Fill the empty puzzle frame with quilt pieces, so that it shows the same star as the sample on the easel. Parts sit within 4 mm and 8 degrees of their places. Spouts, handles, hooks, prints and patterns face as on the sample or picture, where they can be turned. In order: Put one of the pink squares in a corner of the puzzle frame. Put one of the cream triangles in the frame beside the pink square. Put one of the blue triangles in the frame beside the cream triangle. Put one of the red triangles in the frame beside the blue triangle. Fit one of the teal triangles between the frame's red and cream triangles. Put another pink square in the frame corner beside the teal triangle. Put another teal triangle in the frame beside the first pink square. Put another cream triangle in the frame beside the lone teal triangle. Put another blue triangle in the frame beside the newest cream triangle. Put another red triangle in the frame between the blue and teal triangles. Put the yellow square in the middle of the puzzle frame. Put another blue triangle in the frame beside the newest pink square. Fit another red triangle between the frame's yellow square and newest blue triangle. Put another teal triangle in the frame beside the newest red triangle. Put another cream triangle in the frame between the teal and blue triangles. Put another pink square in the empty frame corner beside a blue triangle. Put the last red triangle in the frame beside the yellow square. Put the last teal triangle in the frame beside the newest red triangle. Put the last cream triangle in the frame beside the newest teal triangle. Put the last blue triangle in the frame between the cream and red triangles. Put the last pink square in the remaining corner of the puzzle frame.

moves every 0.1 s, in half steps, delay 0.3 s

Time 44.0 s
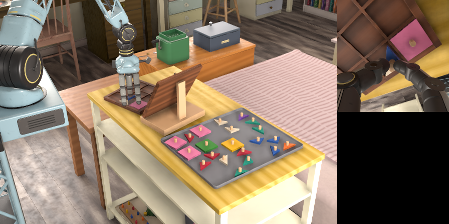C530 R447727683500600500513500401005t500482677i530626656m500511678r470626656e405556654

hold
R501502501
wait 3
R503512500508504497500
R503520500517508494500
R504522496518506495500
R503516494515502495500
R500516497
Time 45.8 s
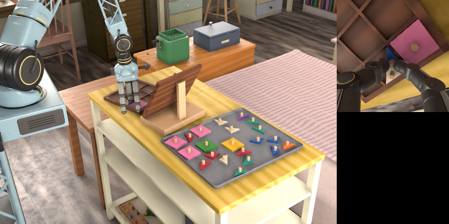C530 R447733682503599511509510401005t500482677i530626656m500511678r470626656e418556649

hold
hold
Rt500501498m500499499
R503504500t500488499m500507499
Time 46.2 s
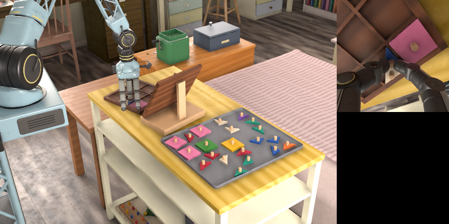C530 R447733683500600500509500400005t500483677i530626656m500511678r470626656e409559656

Rt500489498
Rt500488498m500507499
Rt500497500m500506500
Rt500502501m500503501
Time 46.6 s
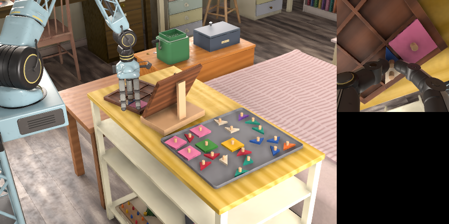C530 R447733682500600500509500400009t500481676i530626656m500513678r470626656e409559656

Rt500505501
hold
Rt500503500
Rt500502500
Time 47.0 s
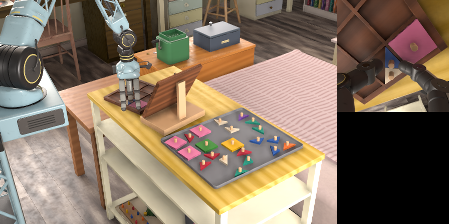C530 R447733682500600500509500400025t500472675i530626656m500520678r470626656e408559656

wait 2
R501500501
R501494501
R503480500
R503468497
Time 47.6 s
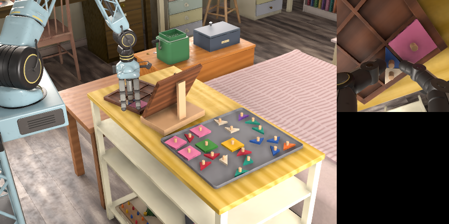C530 R447733682500600500509500400020t500477676i530626656m500521678r470626656e408559656

R503458486
R505456472
R509448450
R513444426499500501500
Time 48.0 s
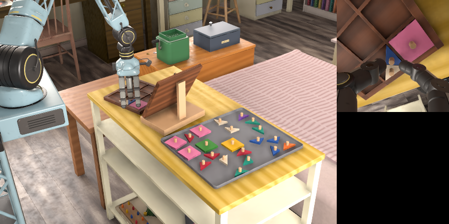C530 R447727682500600500509500400020t500477676i530626656m500521678r470626656e405555653

R517442411
R521442403499498501500
R527444401499496501500
R529446400499496501500
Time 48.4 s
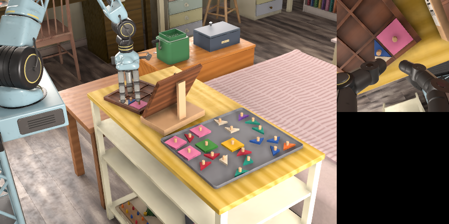C530 R449717672501600500509500400020t500477676i530626656m500521678r470626656e404547645

R535448400497496500500
R539450402497496500500
R544452403499494501500
R546454403499494501500
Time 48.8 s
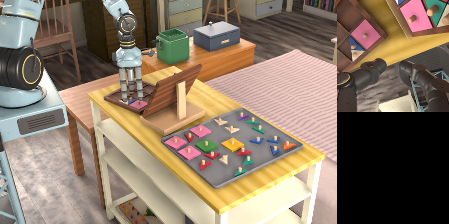C530 R453705652500600501511501401020t500477676i530626656m500521678r470626656e405535628

R551460402497494500500
R548468399497496500500
R551482396497496500500
R553494396499494499500
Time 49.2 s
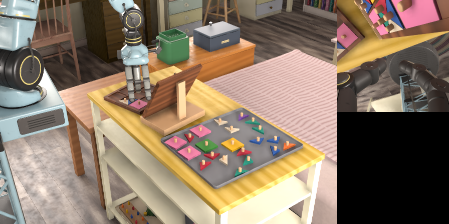C530 R462694632500600501515501401020t500477676i530626656m500521678r470626656e406527612

R556512401499494499500e531502474
R559524410497494500500
R562538421497496500500
R565544430499496499500
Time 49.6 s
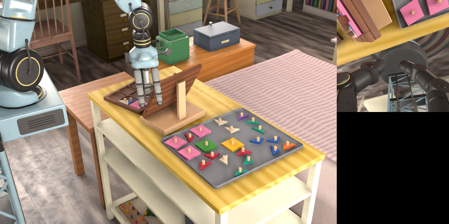C530 R472689610500600501519501402020t500477676i530626656m500521678r470626656e410524602

R568552435499496499500
R572558439499496499500
R577564444500496500500
R580566443500496500500
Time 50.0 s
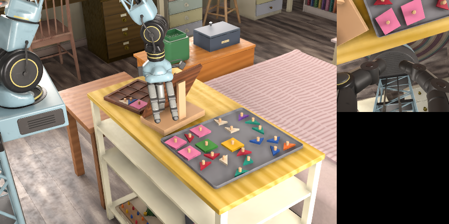C530 R484695593500600500523500403020t500477676i530626656m500521678r470626656e424529600

R580570443499496499500
R578572448
R574570455500498497500
R567564459
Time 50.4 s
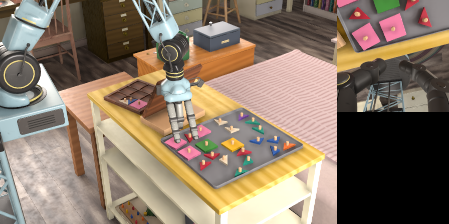C530 R499707581499600500526501403020t500477676i530626656m500521678r470626656e444540598

R553556468
R538546478
R525532488
R514520494
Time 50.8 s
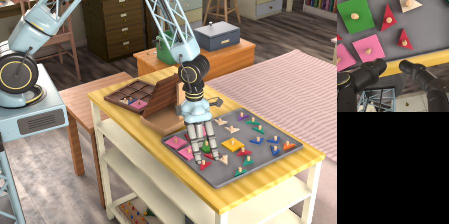C530 R514721571499600500528500404020t500477676i530626656m500521678r470626656e462553593

R506510500500500500500
hold
R501502501
hold
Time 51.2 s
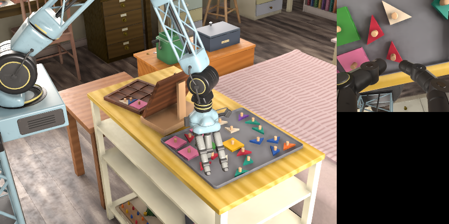C530 R520728567500600500528500404020t500477676i530626656m500521678r470626656e469559590

hold
R503512500500502500500
R503522497500506500500
R503530497500506500500
R503530500500504500500
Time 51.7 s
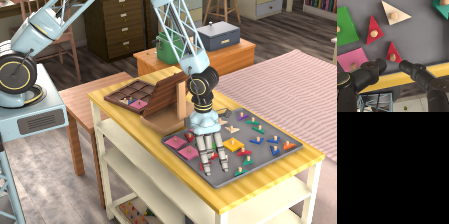C530 R520728567500600500528500404020t500477676i530626656m500521678r470626656e469559590

R503524500
R503518500
hold
hold
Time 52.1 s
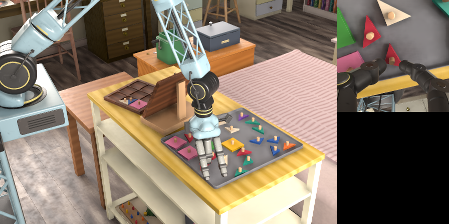C530 R520733567500600500525500403020t500477676i530626656m500521678r470626656e472563589

hold
Rt500506500m500492500
hold
Rm500491499
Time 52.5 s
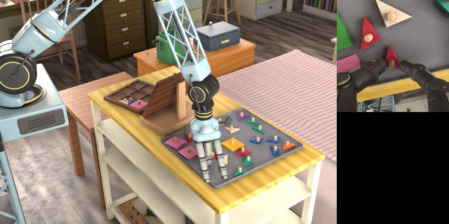C530 R520735567500600500524500403020t500477676i530626656m500521678r470626656e473564589

hold
Rt500502500m500495499
Rt500504500m500493499
Rt500505500m500492499
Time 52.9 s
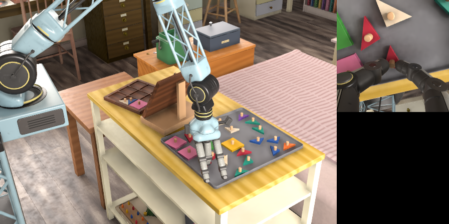C530 R520735567500600500524500403008t500482676i530626656m500513678r470626656e473564589

Rt500507500m500490498
Rt500507498m500489496
Rt500508497m500488495
hold
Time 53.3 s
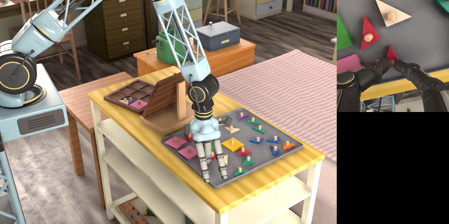C530 R520735567500600500524500403006t500482677i530626656m500512679r470626656e473564589

hold
R503502500
R503496500
R501480501
R503464503
R507452513
R513448529
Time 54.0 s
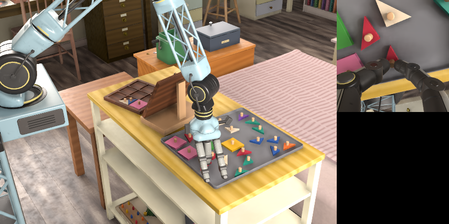C530 R520734567500600500524500403005t500483677i530626656m500512680r470626656e473563589

R525448555
R534450577
R543462594
R547476601500498500500
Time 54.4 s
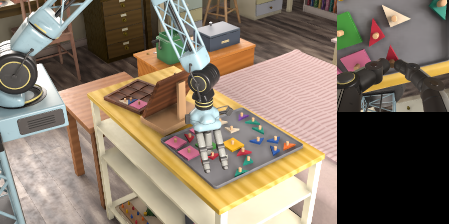C530 R521725569500600500524500403005t500483677i530626656m500512680r470626656e467558592

R550488604500494500500
R550496607500490500500
R549504608500486500500
R547508607500482500500
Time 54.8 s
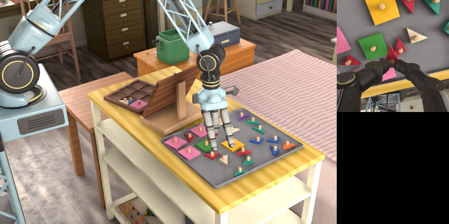C530 R529716587500600500525500403005t500483677i530626656m500512680r470626656e461556604

R546512605500476500500
R546514608501472499500
R542516610501470499500
R536516610500468500500
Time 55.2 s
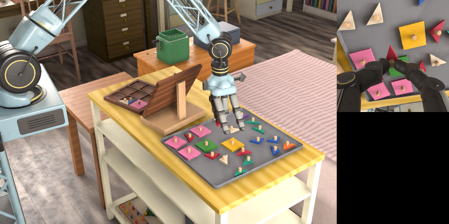C530 R538715609500600499534500406005t500483677i530626656m500512680r470626656e461563616

R532516611500466500500
R525516613501466499500
R513514613501464499500
R502510616501464499500
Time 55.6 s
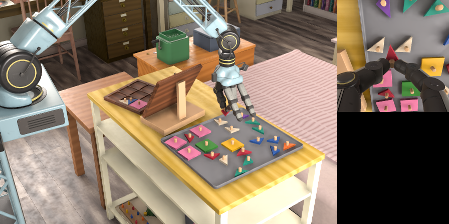C530 R547718632500600499553500415005t500483677i530626656m500512680r470626656e464572624

R485506613501462499500
R468504608501462501500
R451500600500462500500
R437496594501464499500
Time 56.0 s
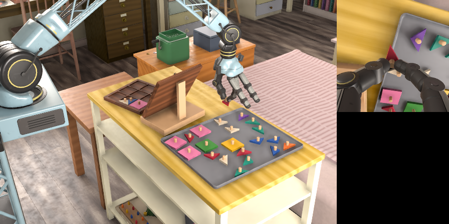C530 R549720655500600499573500432005t500483677i530626656m500512680r470626656e464580632

R422494583501464499500
R414492572501462501500
R408494561501462501500
R403494557500464500500
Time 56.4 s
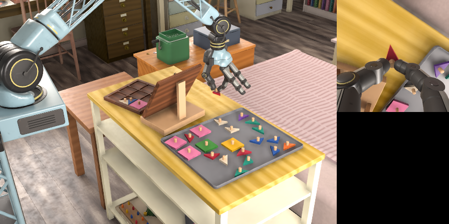C530 R539719676500600500589500454005t500483677i530626656m500512680r470626656e458580639

R396496544499464501500e435450515
R392500534499464501500e435448510
R390504522499466501500
R388506512500468500500
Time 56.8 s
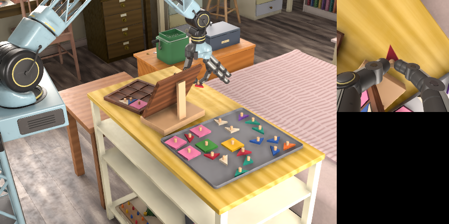C530 R520717690501600501598499480005t500483677i530626656m500512680r470626656e448573643

R388510506501468501500
R388514501499470501500
R388516495499474501500
R387518491499478501500
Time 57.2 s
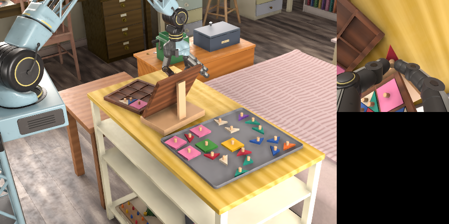C530 R497717695501600500600499505005t500483677i530626656m500512680r470626656e437564645

R391518486500484503500
R395522485500488503500
R406524487499492501500
R419524489
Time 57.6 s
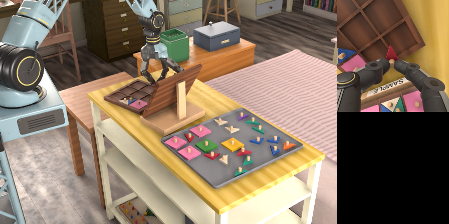C530 R473719694501600500597499524005t500483677i530626656m500512680r470626656e428557645

R440522490
R460522492
R479516496
R492512500
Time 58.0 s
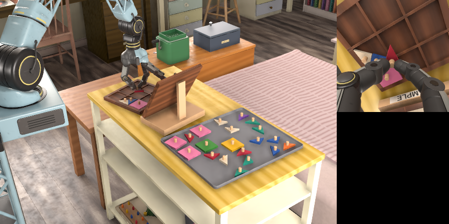C530 R453723691501600500595500531005t500483677i530626656m500512680r470626656e419554646

hold
hold
hold
R504512501500498500500
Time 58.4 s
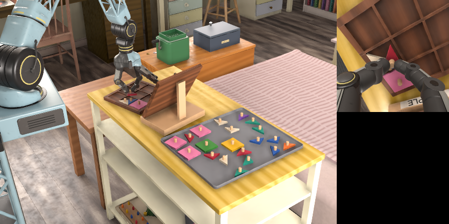C530 R447726689500600500595500530005t500483677i530626656m500512680r470626656e417555648

R506520503500496500500
R504524501
R501522501
R500520500
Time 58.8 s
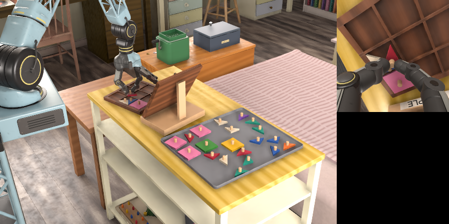C530 R447727689500600500595500531005t500483677i530626656m500512680r470626656e418555648

R501518501
R504514501
R504512501
R506508500
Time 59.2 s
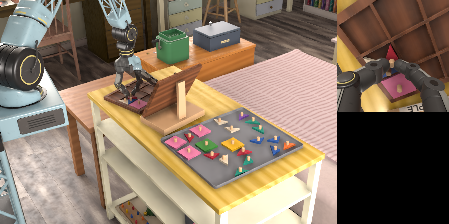C530 R447731690500600500595500532005t500483677i530626656m500512680r470626656e419558650

R506506500
hold
hold
Rt500491500m500508500
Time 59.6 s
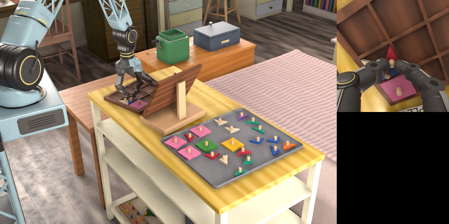C530 R447733690500600500595500532005t500483677i530626656m500512679r470626656e420559651

Rt500488499m500507499
Rt500489497m500507499
R501504501t500493499m500507500
Rt500501500m500504500
Rt500504501m500502500
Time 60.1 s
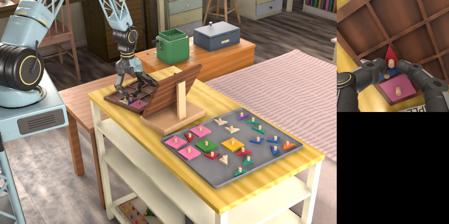C530 R448733690500600500595500532018t500475676i530626656m500517679r470626656e421560651

Rt500505500
Rt500504500
hold
hold
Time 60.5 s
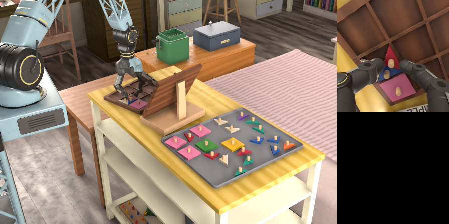C530 R448733690500600500595500532024t500474676i530626656m500521679r470626656e421560651

hold
R501498501
R501494501
R503482500
R504470499
R513464501
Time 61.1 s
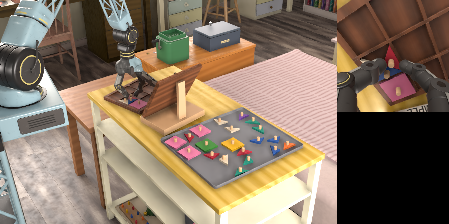C530 R448733690500600500595500532020t500477676i530626656m500521678r470626656e420559651

R528466502
R557468505
R581470506
R602474507
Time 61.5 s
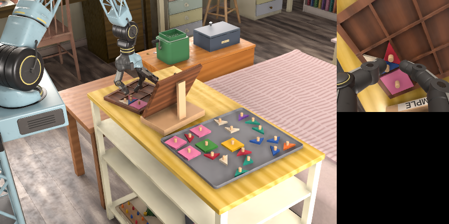C530 R448727690500600500595500532020t500477676i530626656m500521678r470626656e419555648

R612478508
R618482508
R619486506
R619490504
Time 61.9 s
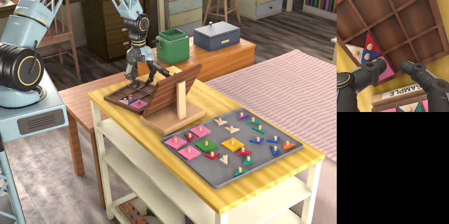C530 R463720691500600500595500532020t500477676i530626656m500521678r470626656e425554644

R620494502
R619496501
R619500498
R619504492
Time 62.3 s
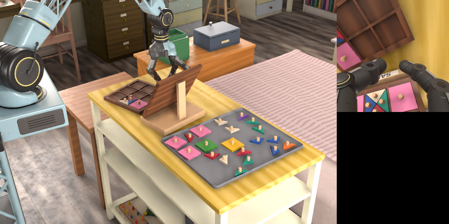C530 R487716692499600500595501532020t500477676i530626656m500521678r470626656e436559641

R619508484
R614512474
R610514464
R602516449501498499500
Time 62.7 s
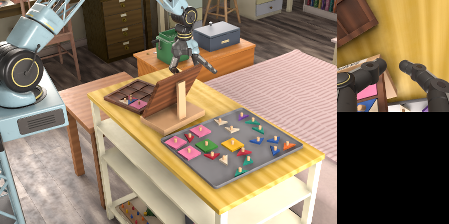C530 R511715692499600500595501532020t500477676i530626656m500521678r470626656e448568639

R594514432501496499500
R579512415501492499500
R568510404499488499500
R552508394499480499500
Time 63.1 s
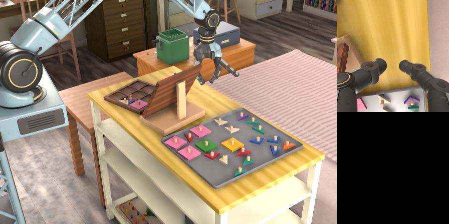C530 R534717684499600500595501533020t500477676i530626656m500521678r470626656e461578634

R542506390500474500500
R531502388500472500500
R525502385500470500500
R521502386500468500500
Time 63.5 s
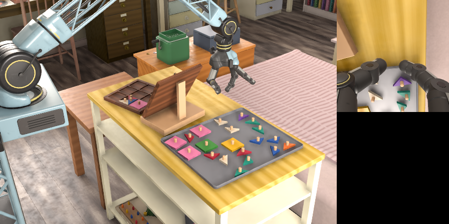C530 R548719665500600500591500541020t500477676i530626656m500521678r470626656e470579623

R518504384500468500500
R515504384500468500500
R512506384499468501500
R512508384497468500500
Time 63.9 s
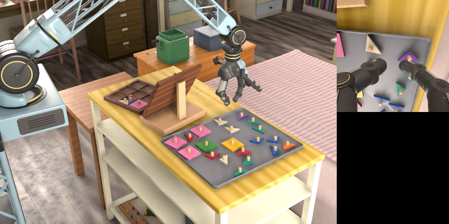C530 R553719641500600500580500560020t500477676i530626656m500521678r470626656e475575607

R514512385497470500500
R512514384499470501500
R514518385500472500500
R514520385500476500500
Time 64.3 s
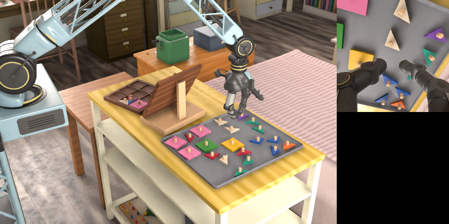C530 R556719617500600500563500577020t500477676i530626656m500521678r470626656e478571591

R509522392500480500500
R510524401499488501500
R508526414499494501500
R507526438
